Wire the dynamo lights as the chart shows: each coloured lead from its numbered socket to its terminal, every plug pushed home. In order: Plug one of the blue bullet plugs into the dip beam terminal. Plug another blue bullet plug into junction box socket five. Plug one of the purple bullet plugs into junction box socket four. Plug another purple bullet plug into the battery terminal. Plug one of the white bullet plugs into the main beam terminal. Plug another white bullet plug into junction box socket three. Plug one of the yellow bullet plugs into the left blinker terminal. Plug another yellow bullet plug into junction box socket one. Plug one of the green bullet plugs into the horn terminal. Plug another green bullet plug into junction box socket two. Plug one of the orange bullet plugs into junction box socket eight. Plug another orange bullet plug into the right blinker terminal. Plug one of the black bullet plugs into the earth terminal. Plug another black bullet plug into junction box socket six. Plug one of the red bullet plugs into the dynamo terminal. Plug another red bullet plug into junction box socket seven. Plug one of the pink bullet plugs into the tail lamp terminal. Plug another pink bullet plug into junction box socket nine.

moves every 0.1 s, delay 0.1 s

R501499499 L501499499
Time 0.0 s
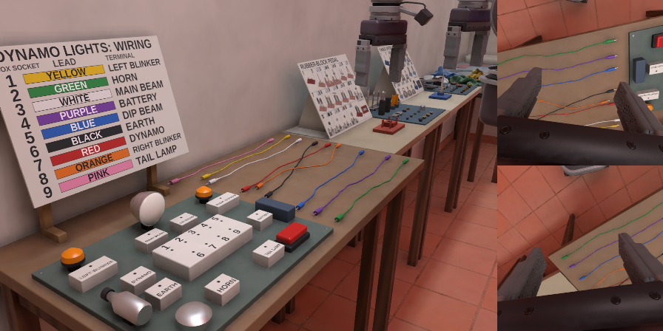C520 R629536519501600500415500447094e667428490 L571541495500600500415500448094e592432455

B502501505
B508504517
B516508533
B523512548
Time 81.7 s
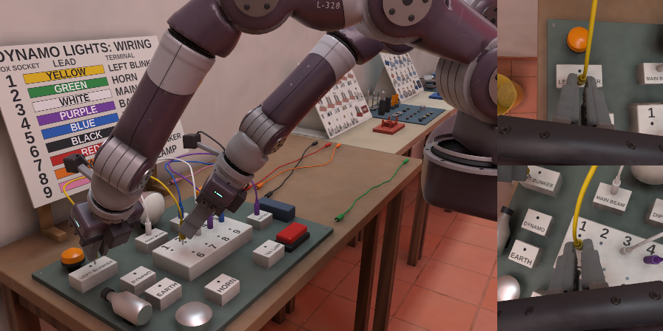C520 R472598427443582506511500599011e558509440 L434599412460581542572500569010e502498388

hold
hold
R502499500
hold
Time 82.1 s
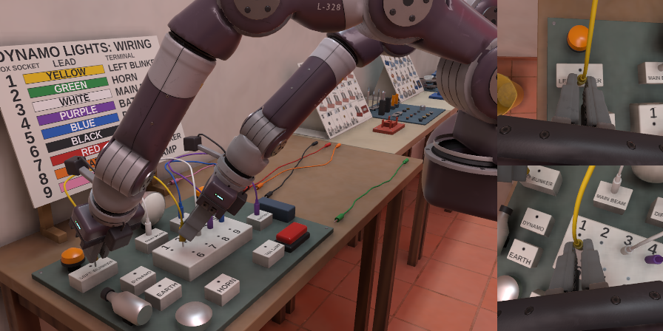C520 R472599426443582506511500599011e558509440 L434598412460581542572500569010e502498388

L502498501
hold
hold
L502499501
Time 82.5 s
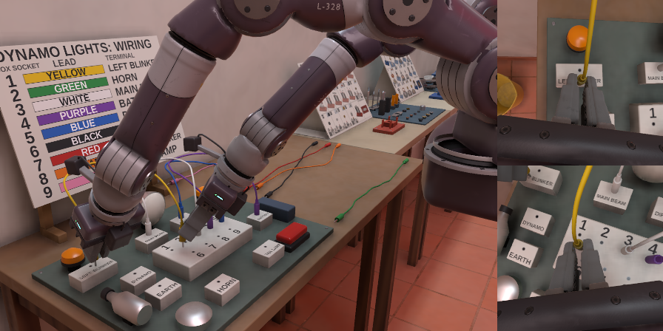C520 R472599426443582506511500599011e558509440 L434598412460581542572500569010e502497388

hold
hold
hold
hold
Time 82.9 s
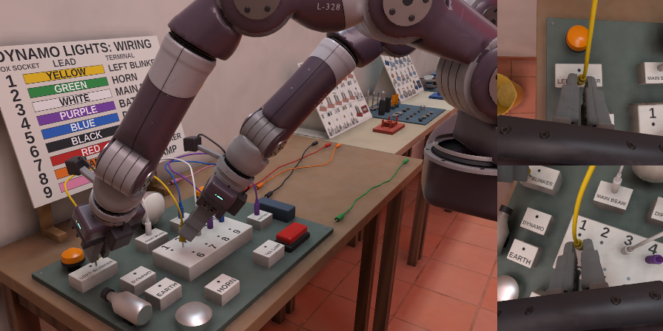C520 R472599426443582506511500599011e558509440 L435598412460581542572500569010e502497388

hold
R496499501 L498498504
R491499501 L494498507
R489499502500500501500 L493500508
R491500502 L494501508
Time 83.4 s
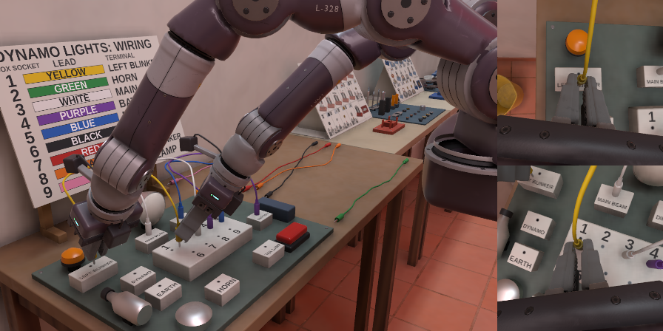C520 R469599427443582506511500599011e557512440 L432598414460581542572500569010e501499389

R496501500 L497502505
R500502500 L500502501
R502503500 L502503499
R502503500 L502504500
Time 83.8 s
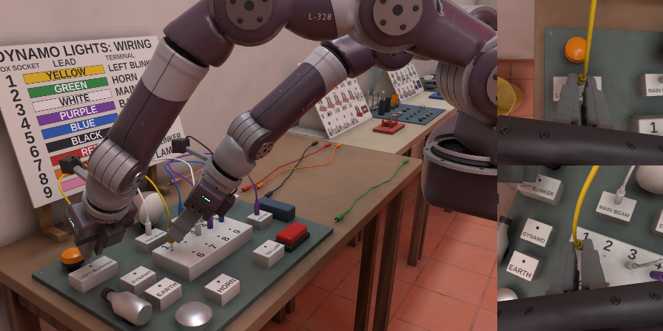C520 R467600427442581506511500599011e556515440 L431600416460581542572500569010e500501390

R502504500 L501505500
R502505501 L501504500
L502503500
hold
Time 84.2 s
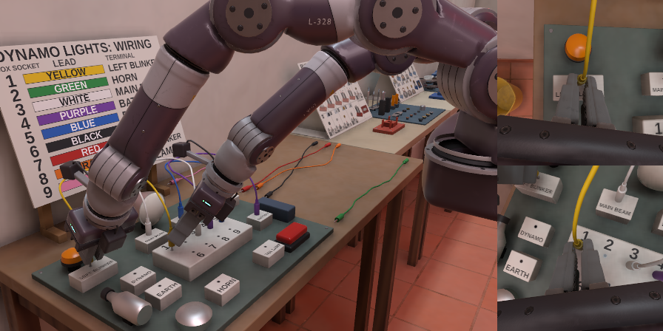C520 R467602427442581506511500599011e556517440 L431602415459581542572500569010e500503390

hold
hold
R502502500
R502504500 L502503501
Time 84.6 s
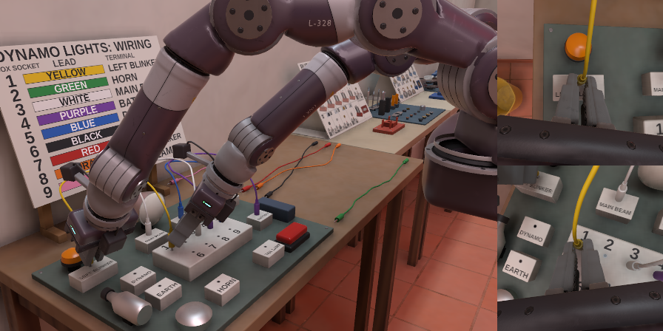C520 R467602427442581506511500599011e556517440 L431602415460581542572500569010e500503390

R502506500 L502506501
R502508500 L502508501
R502510500 L502510501
R502510501 L502510500
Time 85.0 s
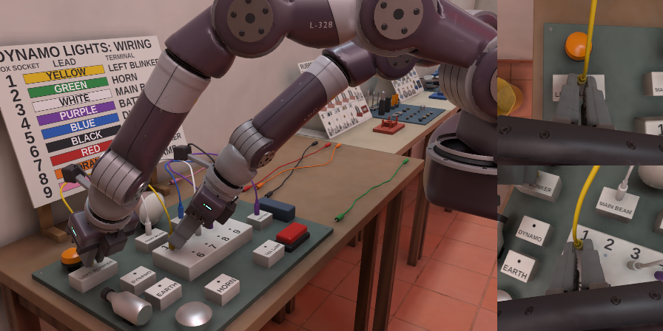C520 R467603427441580507511500599011e556519440 L431603415459581542572501569010e499505390

hold
hold
hold
R502502501 L502501501
